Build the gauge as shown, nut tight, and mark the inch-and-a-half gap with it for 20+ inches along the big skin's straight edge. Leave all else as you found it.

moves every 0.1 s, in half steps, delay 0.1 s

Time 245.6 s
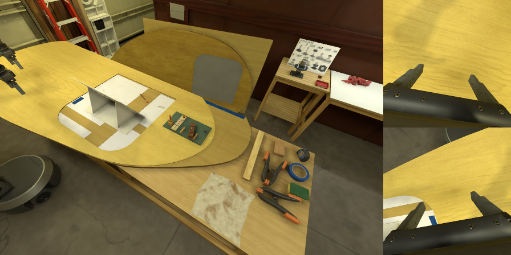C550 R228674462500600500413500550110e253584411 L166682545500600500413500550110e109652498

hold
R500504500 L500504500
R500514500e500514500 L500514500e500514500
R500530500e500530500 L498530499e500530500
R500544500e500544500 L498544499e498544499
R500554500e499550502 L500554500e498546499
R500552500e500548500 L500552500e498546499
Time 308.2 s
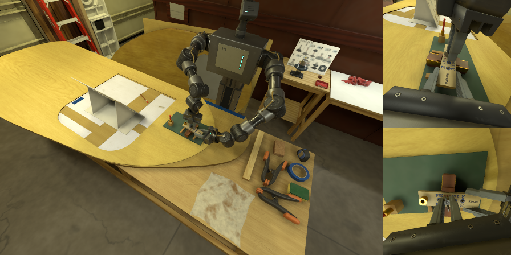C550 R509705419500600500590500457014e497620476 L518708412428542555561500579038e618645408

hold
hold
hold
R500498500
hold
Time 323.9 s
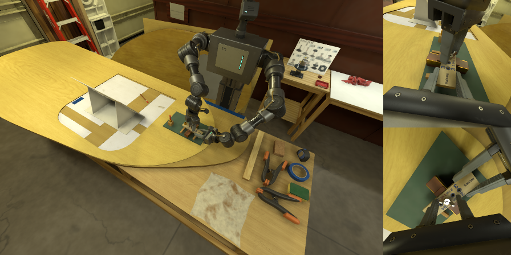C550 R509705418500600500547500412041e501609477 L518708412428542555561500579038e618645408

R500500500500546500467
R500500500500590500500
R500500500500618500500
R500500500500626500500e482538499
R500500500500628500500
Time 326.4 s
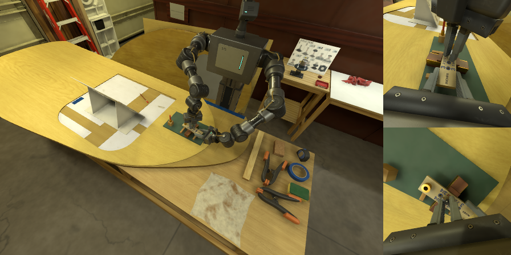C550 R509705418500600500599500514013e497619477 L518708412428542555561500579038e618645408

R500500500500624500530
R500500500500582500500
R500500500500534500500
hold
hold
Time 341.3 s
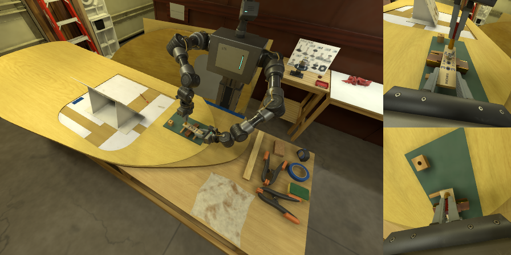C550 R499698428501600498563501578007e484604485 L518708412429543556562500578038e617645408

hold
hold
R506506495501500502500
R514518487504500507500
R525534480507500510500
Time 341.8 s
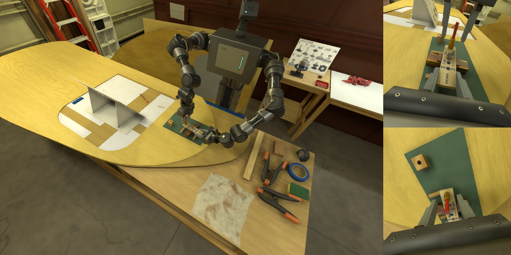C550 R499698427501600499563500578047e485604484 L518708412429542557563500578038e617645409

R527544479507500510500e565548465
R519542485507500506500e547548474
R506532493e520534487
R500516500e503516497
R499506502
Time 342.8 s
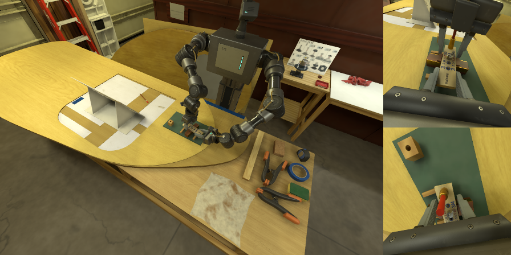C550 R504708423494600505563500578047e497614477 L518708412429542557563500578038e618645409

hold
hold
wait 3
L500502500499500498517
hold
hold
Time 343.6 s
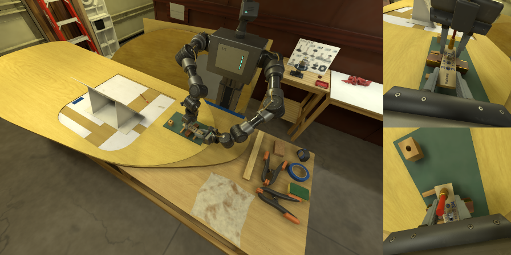C550 R504708423494600504563500578037e497614477 L518708412429542557563500578038e617645409

hold
hold
hold
L498498499500500500500
hold
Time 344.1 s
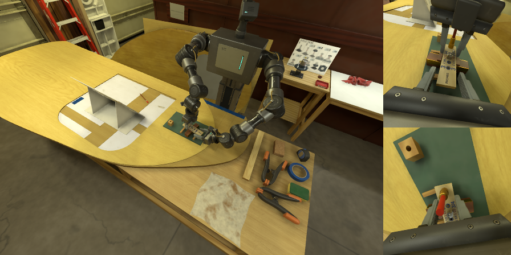C550 R504708423494600504563500578037e497614477 L518708411430543557563500578055e617645409

L506496495
L518492487
R500490500 L539480472
R500470500 L559464455
R503442503501492498500 L570444447
R507418512501478498500 L567424451
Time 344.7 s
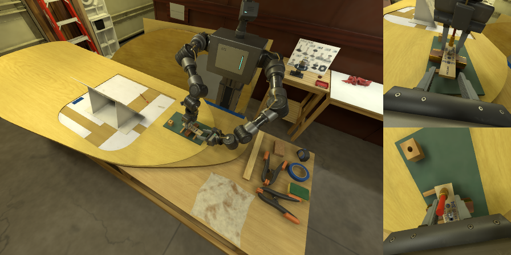C550 R504706423494600504563500578037e497613478 L525705406430543557563500578055e623642407

R516424525500454500500 L555414462
R524452538500424500500 L547418468
R530484546500406500500e480446525 L536438477
R530496548500400500500e483450524 L522458481
R532498549500400500500e487454523 L512476489
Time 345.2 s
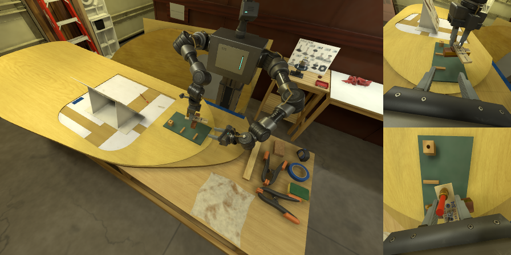C550 R508692430493600501519500598037e493598483 L538686396429543557563500578055e634630405

R533496549501398498500e489458522
R532496547501402498500e492464521
R529496544501410498500e495468517
R523498536500430500500
R516496523500450500500
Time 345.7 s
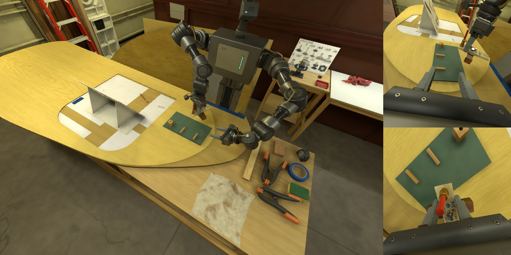C550 R517692441494600495439500579037e491588488 L540683394430542557563500578055e636628405

R511498514502472501500
hold
R501500502500498500500
hold
hold
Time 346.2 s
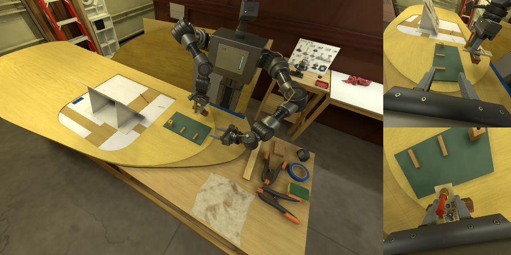C550 R519691445495600494422500562037e491585489 L539683394430542557563500578055e635628405

R500498500
hold
B500500499
B500500491
B500500477
L497500503 B500500460
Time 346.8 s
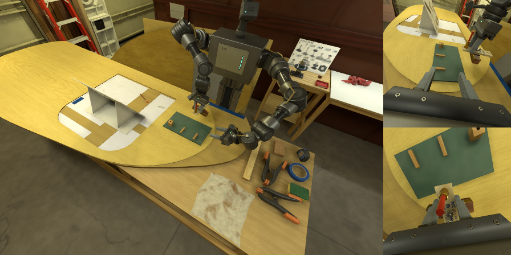C550 R518691445495600494422500563037e491585490 L539683394430542557563500577055e634628404

R494498505 L493500504 B500500445
B500500436
R495498503 L494498505 B500500430
R499498502 B500500430
B500500434
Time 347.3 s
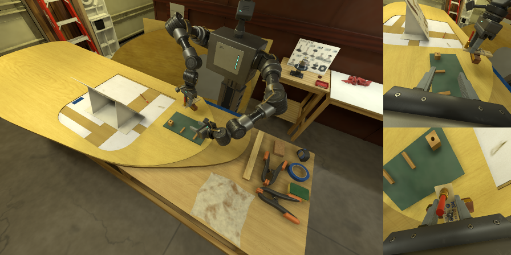C550 R499691462494600495437500577037e481585512 L508683409443542570578500563055e604628399

B500500441
B500500453
L502500499 B500500468
R503498497 L503500497 B500500485
R506498495 L506500493
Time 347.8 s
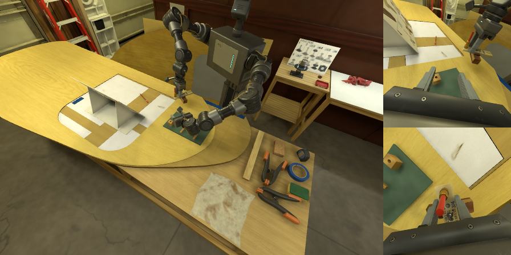C550 R483691483494600496453500588037e476585535 L482683429458543580589500546055e574628399

hold
hold
hold
hold
hold
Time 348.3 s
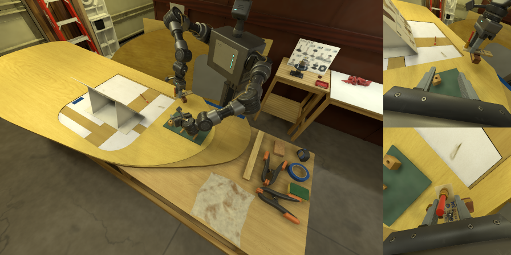C550 R484691482493600497453500588037e476585534 L482683428458542580589500546055e574628399

hold
hold
hold
hold
R514500517501492498500
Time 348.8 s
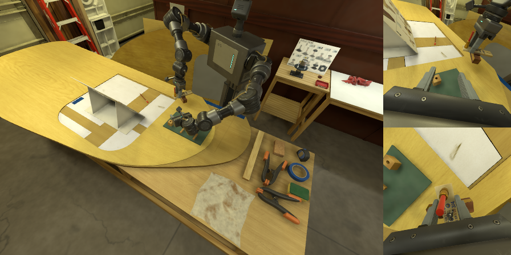C550 R484691482493600497453500588037e476585534 L482683428458542580589500546055e574628399

R531504536501484498500
R556506564501472496500
R574510588503464497500
R583512599504458495500e499482516
R585512602506456495500
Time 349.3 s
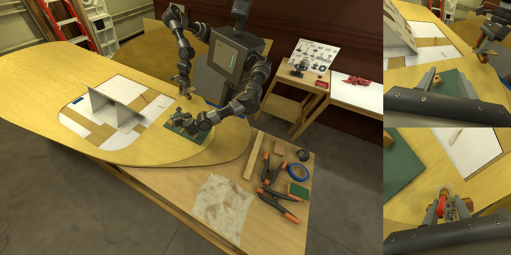C550 R494693493495600496439500579037e474583538 L482683428458542580589500546055e574628399

R587512602506456495500
R584516598506458495500
R565538577503466497500
R543562552500478500500e511552449
R522574525498488501500e507570446
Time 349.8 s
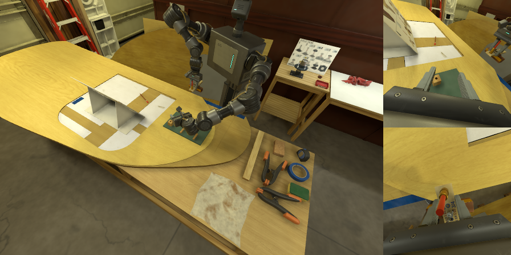C550 R514698516499600498415500553037e476583536 L482683428458542580589500546055e574628399

R506572508496496501500e502572459
R500560500496500501500e493564473
R498542499
R500520500498500501500
hold
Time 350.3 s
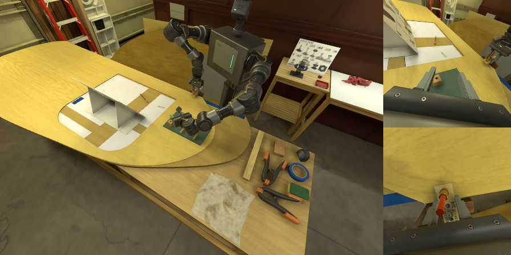C550 R517715519498600495413501549037e476601526 L482683428458543580589500546055e574628399

hold
hold
hold
hold
hold
R499500498
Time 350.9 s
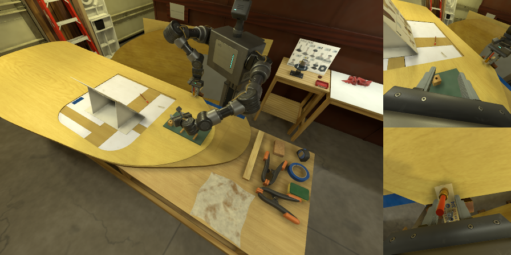C550 R517715519498600495413501549037e476601526 L482683428458542580589500546055e574628399

R495502490
R493504488
R495504490 L500500500
R497504495
R497508495500500500500
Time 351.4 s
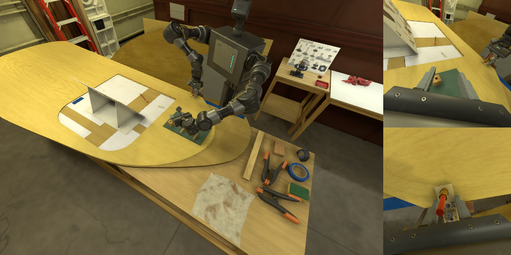C550 R516716517498600495413501549037e475601526 L482683428458543580589500546055e574628399

R497510495
hold
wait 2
R492504500
R482504503
R465504513
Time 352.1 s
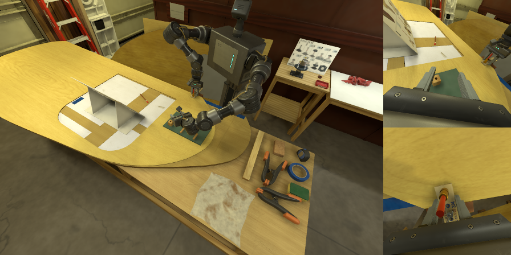C550 R516716517498600495413501549037e475602526 L483683428458543580589500546055e574628399

R450504523
R430504534
R417504540
R410504544
R405502547
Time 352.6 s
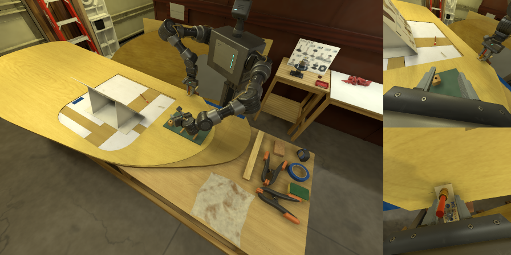C550 R503716525499600495413502549037e460603545 L483683428458542580589500546055e575628399

R405502547
R407502546
R407502546
R405502545
R405502547
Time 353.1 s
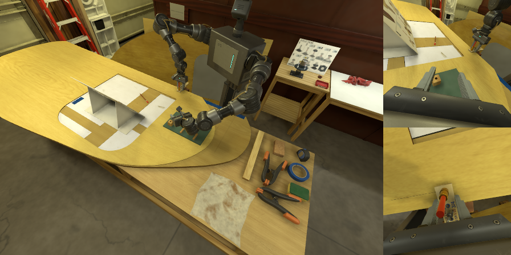C550 R484716537499600495413502549037e451603568 L483683428458542580589500546055e574628399

R407502548
R407502548
R407502546
R407502546
R407502546
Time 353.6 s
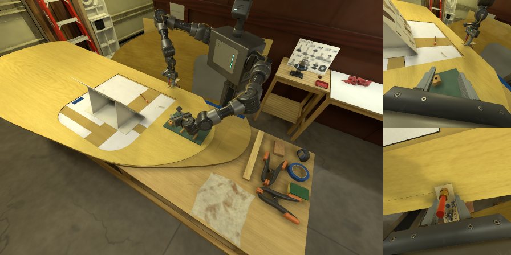C550 R461716551499600495413502549037e448605598 L483683428458542580589500546055e574628399

R405502547
R405502547
R405502547
R407502546
R407502546
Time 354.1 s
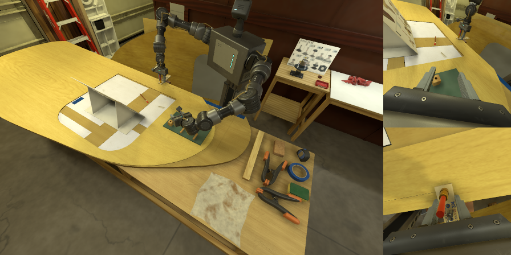C550 R442716562499600495413502549037e449606611 L483683428458542580589500546055e574628399

R407502546
R407502546
R407502546
R407502546
R408502544
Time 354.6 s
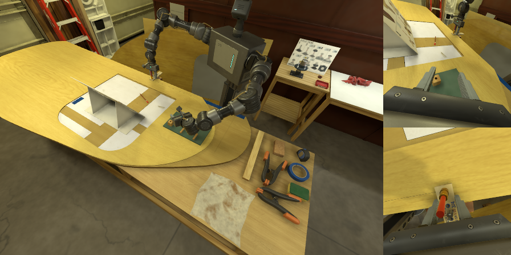C550 R419716576499600495413502549037e450610618 L483683428458542580589500546055e574628399

R410502544
R415502542
R428502533
R442502527
R460502517
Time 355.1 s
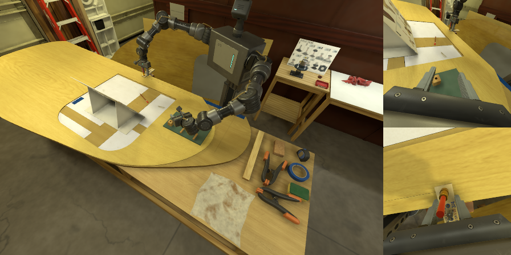C550 R402716586499600495413502549037e449613615 L482683428458543580589500546055e574628399

R472502509
R485502502
hold
hold
R496486501e504500516
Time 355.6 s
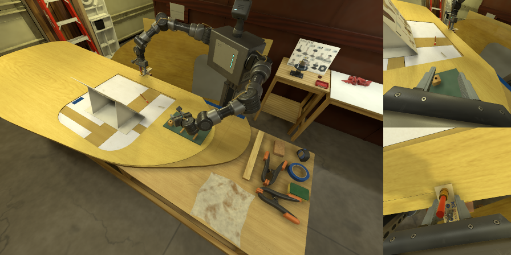C550 R397716589499600495413502549037e448615613 L483683428458542580589500546055e574628399

R499466502e507494525
R502438486499500502500e508486523
R502422465e505484506
R490438426497500503500e493500469
R481478401495500503500e483522437
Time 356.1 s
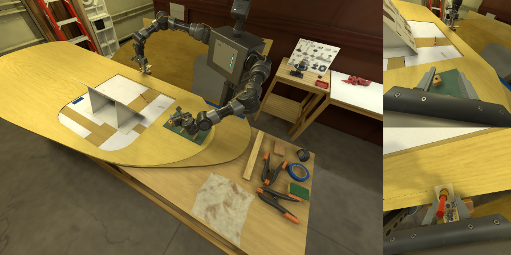C550 R396705586497600495413500549037e449613615 L482683428458543580589500546055e574628399

R477512400e481532422
R479528423498500501500e487528432
R490530457
R498524485
R504512501
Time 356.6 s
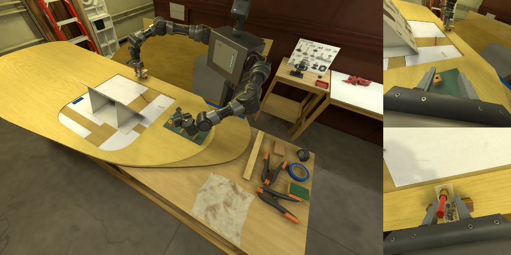C550 R391708567496600493413500549037e446619602 L482684427458542580589500546055e575628399

R501504502
hold
hold
R500500500500500500523
R500500500
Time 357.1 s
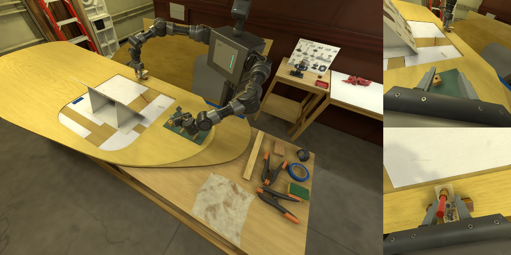C550 R392710567497600493413501549037e445620601 L482683428458542580589500546055e574628399

hold
hold
hold
R500500500
R500490500
R500472500
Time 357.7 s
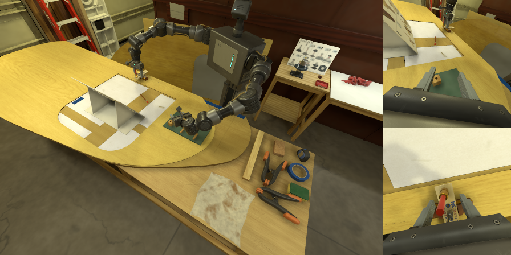C550 R392710567496600493413501549060e445620601 L482683428458542580589500546055e574628399

R502440499
R508408500
R520394497
R533398493
R538424492500500500500
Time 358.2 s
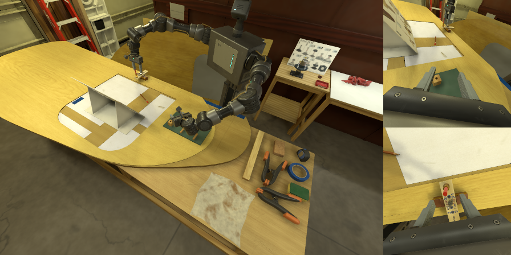C550 R393693567496600492413500549060e447611604 L482683428458542580589500546055e574628399

R531448494
R520474497
hold
hold
hold
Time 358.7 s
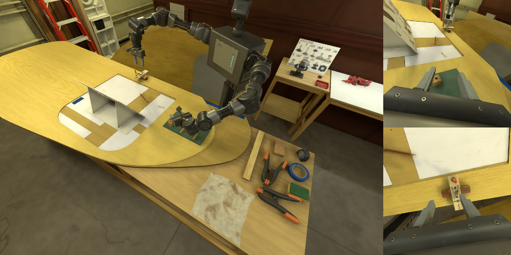C550 R399682566496600492413500549060e449604609 L482683428458542580589500546055e574628399

hold
hold
hold
hold
hold
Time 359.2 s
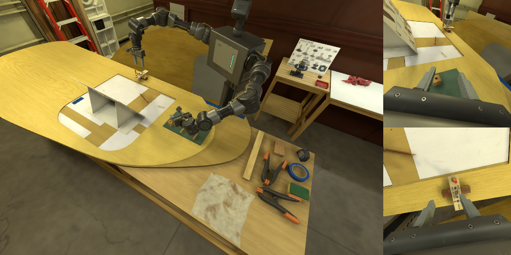C550 R399682566496600492413500549060e449604608 L482683428458542580589500546055e574628399

hold
hold
hold
hold
hold
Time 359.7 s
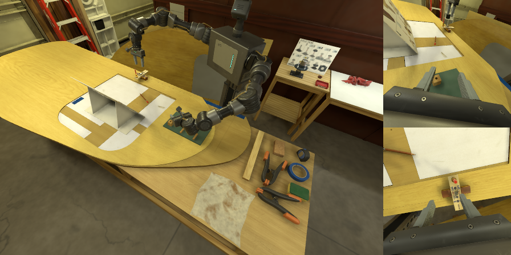C550 R399682566496600492413500549060e449604608 L482683428458542580589500546055e574628399

done
